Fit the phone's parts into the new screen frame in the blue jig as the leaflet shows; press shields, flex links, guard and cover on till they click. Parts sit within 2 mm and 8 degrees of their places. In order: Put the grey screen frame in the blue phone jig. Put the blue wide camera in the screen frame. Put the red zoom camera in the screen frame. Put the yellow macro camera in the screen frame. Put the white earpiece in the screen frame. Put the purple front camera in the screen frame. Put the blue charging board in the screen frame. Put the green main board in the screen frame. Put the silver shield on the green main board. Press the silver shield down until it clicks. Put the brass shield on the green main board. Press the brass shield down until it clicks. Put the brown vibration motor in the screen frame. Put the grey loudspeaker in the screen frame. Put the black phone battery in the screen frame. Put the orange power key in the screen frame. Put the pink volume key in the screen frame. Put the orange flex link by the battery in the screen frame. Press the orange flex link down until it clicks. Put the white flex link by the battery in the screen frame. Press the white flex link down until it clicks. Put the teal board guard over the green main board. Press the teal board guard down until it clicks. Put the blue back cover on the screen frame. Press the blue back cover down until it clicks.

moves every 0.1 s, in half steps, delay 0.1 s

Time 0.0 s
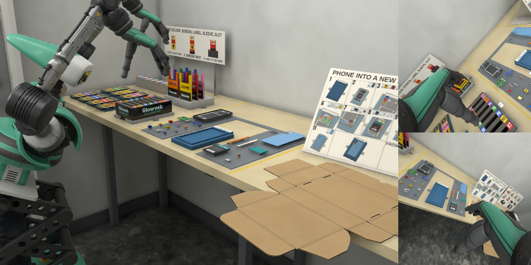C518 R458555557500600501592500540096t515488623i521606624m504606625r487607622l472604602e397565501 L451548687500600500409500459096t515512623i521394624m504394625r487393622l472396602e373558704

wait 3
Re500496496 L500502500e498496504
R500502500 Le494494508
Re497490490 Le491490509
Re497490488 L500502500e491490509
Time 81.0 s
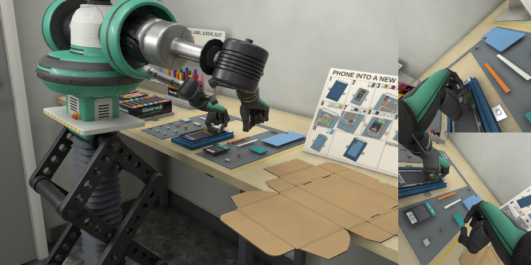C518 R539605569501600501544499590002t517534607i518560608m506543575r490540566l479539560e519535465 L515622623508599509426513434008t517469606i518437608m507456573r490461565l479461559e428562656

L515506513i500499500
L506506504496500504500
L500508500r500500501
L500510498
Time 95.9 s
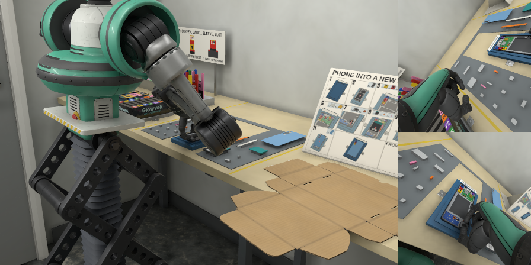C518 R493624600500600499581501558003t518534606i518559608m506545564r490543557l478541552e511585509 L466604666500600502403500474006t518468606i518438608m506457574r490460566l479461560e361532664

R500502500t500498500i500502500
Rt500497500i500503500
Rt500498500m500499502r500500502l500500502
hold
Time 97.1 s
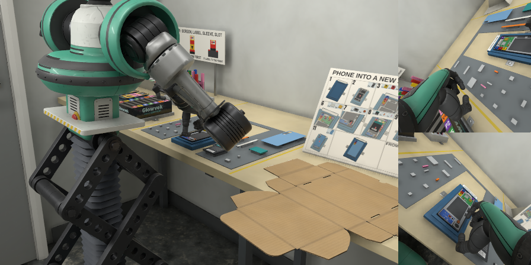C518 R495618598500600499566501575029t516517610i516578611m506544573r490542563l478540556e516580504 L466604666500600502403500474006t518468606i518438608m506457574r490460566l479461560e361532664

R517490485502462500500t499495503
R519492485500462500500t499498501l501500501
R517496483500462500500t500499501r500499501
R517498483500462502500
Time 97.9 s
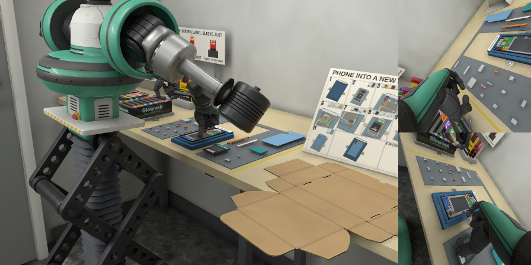C518 R502616591501600499518501598038t515510614i515584615m506544574r490540566l478540559e524563488 L466604666500600502403500474006t518468606i518438608m506457574r490460566l479461560e361532664

R517502483500462500500
R517502481500464500500
R517502483500464500500
R519504483500462500500
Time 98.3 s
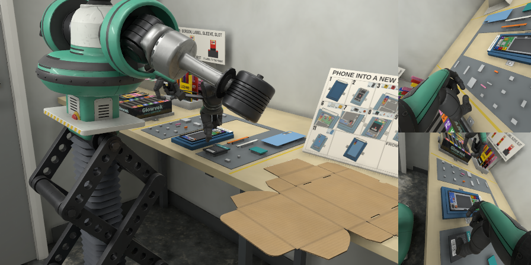C518 R506617588501600499492501600038t515510614i515584615m506544574r490540566l478540559e526555483 L466604666500600502403500474006t518468606i518438608m506457574r490460566l479461560e361532664

R519506483500462500500
R517506483500462500500
R517508485500462500500
R515508485500462500500e508488506
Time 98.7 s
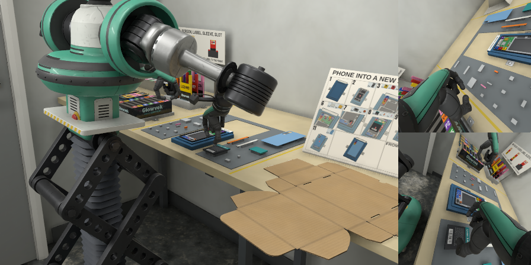C518 R509618584501600500466501594038t515510614i515584615m506544574r490540566l478540559e527551481 L466604666500600502403500474006t518468606i518438608m506457574r490460566l479461560e361532664

R515510485500462500500
R513512487500462500500
R511514491500466500500
R506510494500478500500
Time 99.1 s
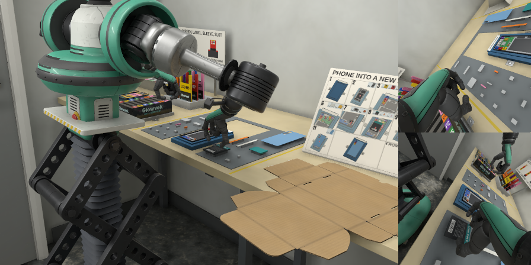C518 R512620582501600500442500582038t515510614i515584615m506544574r490540566l478540559e528550483 L466604666500600502403500474006t518468606i518438608m506457574r490460566l479461560e361532664

hold
hold
hold
R502514500
R502528500498498502500
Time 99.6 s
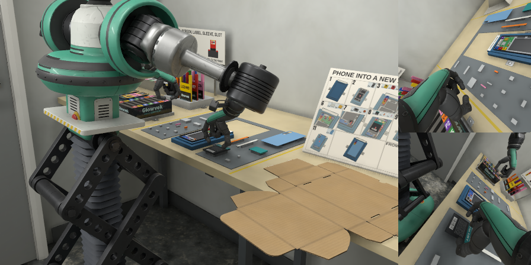C518 R513621581501600500437500578038t515510614i515584615m506544574r490540566l478540559e528551484 L466604666500600502403500474006t518468606i518438608m506457574r490460566l479461560e361532664

R502530500
R500520500
R500510500
hold
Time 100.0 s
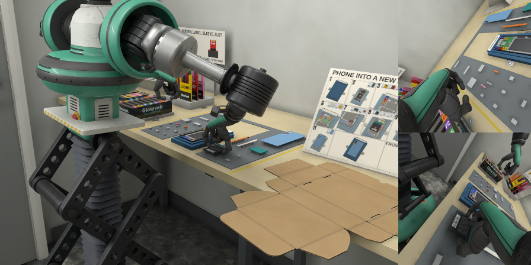C518 R513626581500600499436501577038t515510614i515584615m506544574r490540566l478540559e528553486 L466604666500600502403500474006t518468606i518438608m506457574r490460566l479461560e361532664

hold
Rt500503496i500497496
Rt501505493i501495493
Ri501495493
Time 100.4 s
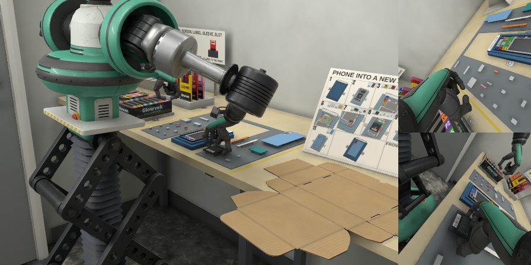C518 R513627581500600499437501577036t515512612i515582613m506544574r490540566l478540559e528553486 L466604666500600502403500474006t518468606i518438608m506457574r490460566l479461560e361532664

Rt500500501i500499501
Rt499502503i500496503m500500499r500500499l501500499
Rt499505503i501493503m500500497r500500497l501500497
Ri501493500
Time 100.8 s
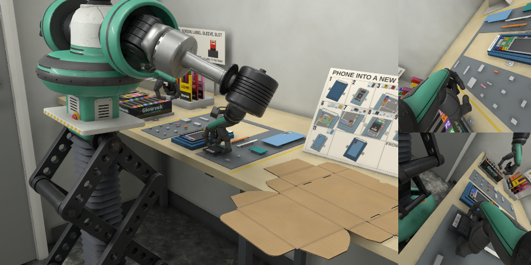C518 R513626581500600499437501577034t515513611i515580612m506544573r490540565l479540559e528553486 L466604666500600502403500474006t518468606i518438608m506457574r490460566l479461560e361532664

Rt501507499i501494498m500500497r500500497
Rm500500497r500500497l500500498
Rm500500497l500500498
Rt500506499m500500497r500500497l500501498
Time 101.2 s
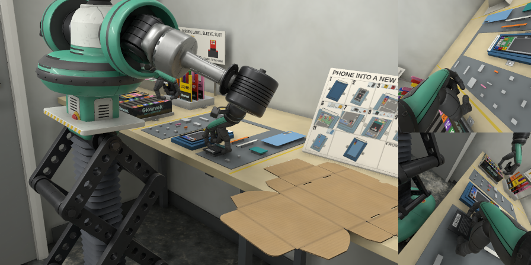C518 R513627581500600499437501577033t516514612i516580612m506544569r490540561l479540555e528553486 L466604666500600502403500474006t518468606i518438608m506457574r490460566l479461560e361532664

R500496502
R498482504m500500497r500501497l500501498
R493464512504500496500
R484454537508500493500m500500497l500501498
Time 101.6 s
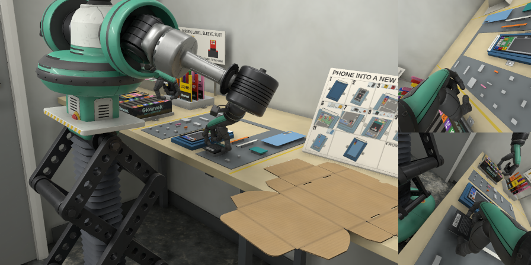C518 R513624582500600499437501577033t515514612i516580612m506544566r491541558l479541553e528553486 L466604666500600502403500474006t518468606i518438608m506457574r490460566l479461560e361532664

R470456566513502489500m500501498r499501498l500501498
R462470588515502485500
R460486594515502485500
R458500596517500485500m500501499r500502499e505534574
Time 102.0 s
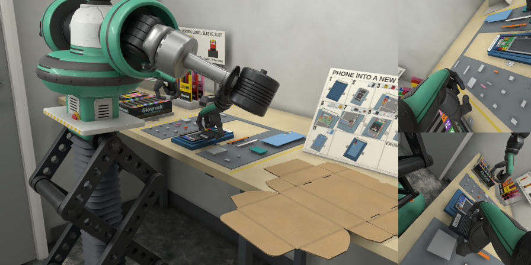C518 R506617598510599509437499578034t515514612i516580612m506545563r490542556l478542551e530557495 L466604666500600502403500474006t518468606i518438608m506457574r490460566l479461560e361532664

R460510590517500485500e501534574
R467516572513500487500
R477518549509502491500
R490512525
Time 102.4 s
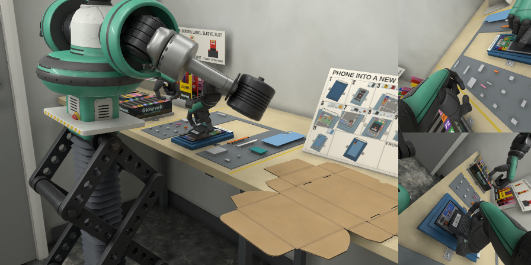C518 R500620614519597517438498578034t515514612i516580612m506546562r490543555l478542551e530563508 L466604666500600502403500474006t518468606i518438608m506457574r490460566l479461560e361532664

R496506508504500498500
R500500500
hold
hold
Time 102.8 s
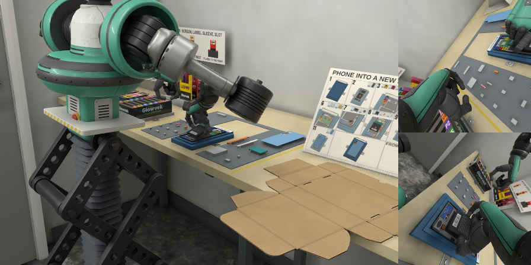C518 R500621615519596519438497578034t515514612i516580612m506546562r490543555l478542551e529564509 L466604666500600502403500474006t518468606i518438608m506457574r490460566l479461560e361532664

hold
R500506500502500496500
R500510498504500492500
R500510498504500494500
R500506498
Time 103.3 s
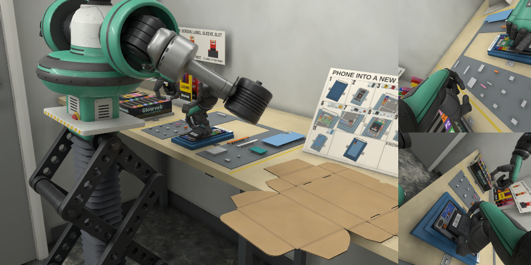C518 R500622615522595521438498578034t515514612i516580612m506546562r490543555l478542551e529564508 L466604666500600502403500474006t518468606i518438608m506457574r490460566l479461560e361532664

hold
R498502498
R498500496
R498500494
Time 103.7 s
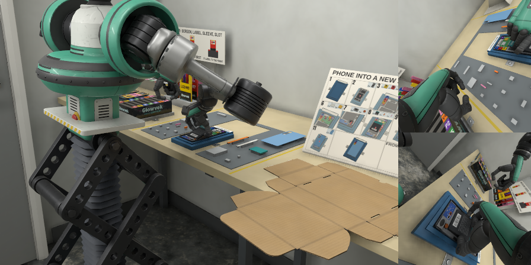C518 R500623615523595521438497578034t515514612i516580612m506546562r490543555l478542551e528565507 L466604666500600502403500474006t518468606i518438608m506457574r490460566l479461560e361532664

R498498496
R498498496t500504499i500495499
Rt500501500i500498500
Rt500499501i500500501
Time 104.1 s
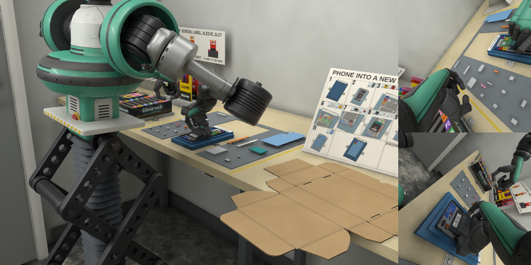C518 R499622614523595521438497578034t515513611i515580611m506546562r490543555l478542551e528565507 L466604666500600502403500474006t518468606i518438608m506457574r490460566l479461560e361532664

Rt500499503i500501503
Ri500501503
hold
Rt500497504i500501503
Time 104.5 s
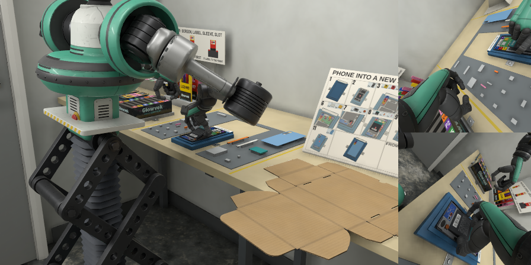C518 R499622614523595521438497578036t515513614i515582615m506546562r490543555l478542551e528565507 L466604666500600502403500474006t518468606i518438608m506457574r490460566l479461560e361532664

R502498500t501497504i501502503
R502496498t501496504
Rt501495502
Rt500495501i500502501
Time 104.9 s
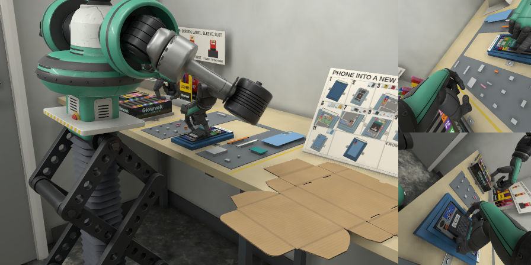C518 R499621614523595521438497578036t515513618i516583617m506546562r490543555l478542551e529564507 L466604666500600502403500474006t518468606i518438608m506457574r490460566l479461560e361532664

Rt500494500
hold
R504500498i499503500 L502500498
R512488497t500494500 L511504489500494500500
R525474492498500502500t500497496i499500496m500498512r500497511l501497509 L522510475498486500500
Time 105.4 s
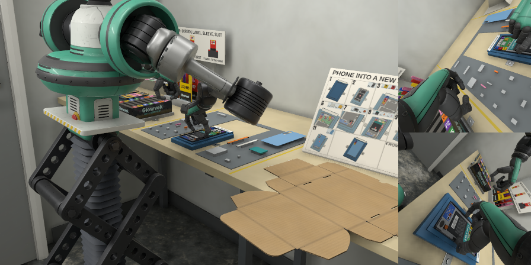C518 R499621614522595521438497578038t515512618i516584618m506546562r490543555l478542551e529564507 L466604666500600502403500474006t518468606i518438608m506457574r490460566l479461560e361532664

R551466481496502506500t501506489i501492490 L535518458498478500500
R574464471493506510500t501513490i501488491 L543526447500470502500e569530524
R590468466491508509500t501512493i501489494 L548530441500466502500e583534525
R594470464491508511500t501510497i501491498 L550532441502466500500
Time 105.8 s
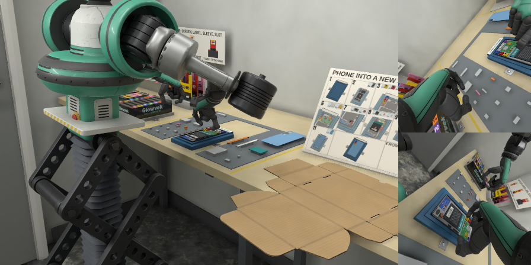C518 R508615610520596518439497579030t516516609i516577609m506543574r490540566l479539559e531559502 L472608659499600500408499461006t518468606i518438608m506457574r490460566l479461560e370537668

R594476464491506511500t501510499i501490500 L546540443500466500500
R596476464491506511500i501489500 L541542448500468500500
R596478464489506509500t501505500i501495500 L533538460500472500500
R596478464489508509500t501505500i501495500 L522532471500480500500
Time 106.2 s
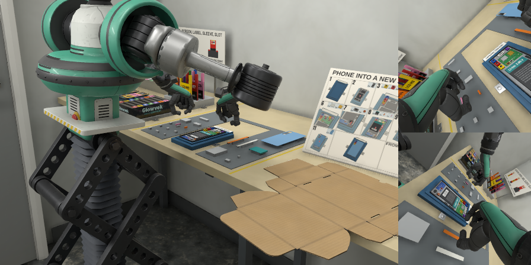C518 R527610603513598512443497582011t517528606i517564608m506544574r490540566l479539560e532552496 L481615648499600500420499440006t518468606i518438608m506457574r490460566l479461560e388546670

R594480466491508509500t500501500i500499499 L511518487
R594484464491506511500t500497499i501495498m500500499r500500499l500500499 L502508496500496500500
R594486464489506511500t500499500i500499500m499500500r500500499l500501500
R592488466489506509500l500501500
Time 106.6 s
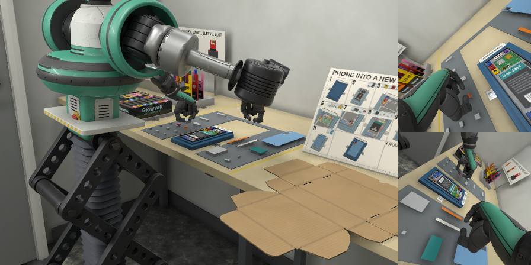C518 R549605594504600505448498585007t517530606i519559607m506544574r490540566l479539559e533549496 L484620644499600501426499433006t518468606i518438608m506457574r490460566l479461560e394551669

R574494473494506508500t500503500i500499500m500500499r500500499l500500499
R551500479496504506500t500503500i500501500m501500500r500500501l500499500
R527502490t500502499i500499499r500500501e505492510
Rt500504499i500497499m500500498r500500499l500500499
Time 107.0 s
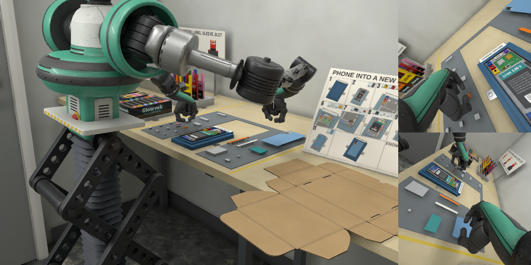C518 R562604589499600500451499587004t518532606i519559607m507543574r490540566l478539559e534549499 L484620644499600501426499433006t518468606i518438608m506457574r490460566l479461560e394551669

Rt500501500i499500500m499500500r500501500l501500500
Rt500502500i500498500m499500500r500500499l501501499
Rt500500501i500502501m500500502r500500501l500500501 L500502500
Rl500500501 L500514500
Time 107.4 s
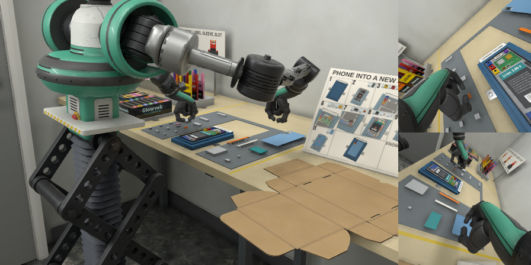C518 R563604589499600500451499587001t518534606i518558607m506543573r490540565l479539559e534548499 L484620644499600501426500433006t518468606i518438608m506457574r490460566l479461560e394551669

L500528500
L498530500
L498524502
hold
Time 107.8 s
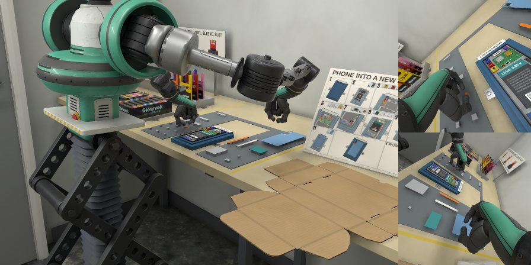C518 R563605589499600500451499587002t518535606i519559608m506543574r490540566l479539560e534548499 L484624645499600500426499433006t518468606i518438608m506457574r490460566l479461560e395553669

L500504500
hold
Lt499495500i500505500
hold
Lt500496500i500505500
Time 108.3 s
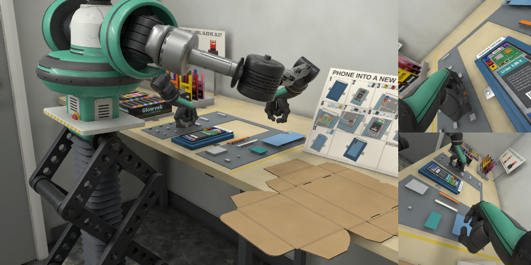C518 R563604589499600500451500587002t518535606i519560608m506543574r490540566l479539560e534548499 L484626645499600501426500433003t517466606i518440608m506457574r490460566l479461560e395554669

Lt500502499i500501499
Lt501500498i501503498m500500499r500500499l500500499
Lt501498498i501504498m500500497r500500497l500500497
Lm500500497l501500497
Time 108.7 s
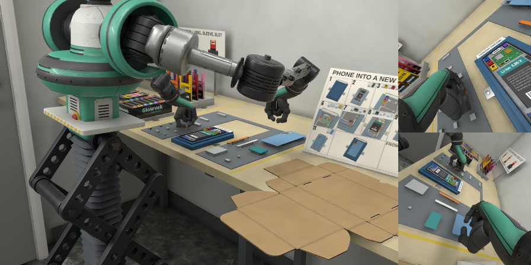C518 R563605589499600500451500587002t518535606i519560608m506543574r490540566l479539560e534548499 L484626645499600501426500433002t517466606i518442608m506457574r490460566l479461559e395554669

Lt500496499m500500497r500500497
Li500504498m500500497r500500497l501499498
Lm500500497l500500498
Lm500500497r499500497l500500498
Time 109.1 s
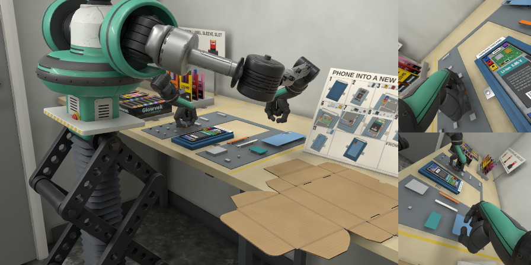C518 R563604589499600500451500587002t518535606i519560608m506543574r490540566l479539560e534548499 L484626645499600501426500433002t517466606i518442608m506457569r491460562l479460556e395554669

L502492496i501504498m500500497r499500497l500500498
L505476488
L516466465e530496502
L532468434m500499498r500499499l500499499e561508494
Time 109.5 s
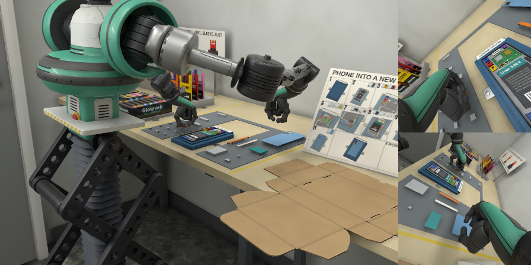C518 R563604589499600500451500587002t518535606i519560608m506543574r490540566l479539560e534548499 L485624644499600501426500433002t517466607i519442608m506456566r490460559l479460554e395553669

L544478409e583524481
L548488401502500500500e592534470
L548496399r500499499l500499499e595536460
L548502401e591536452
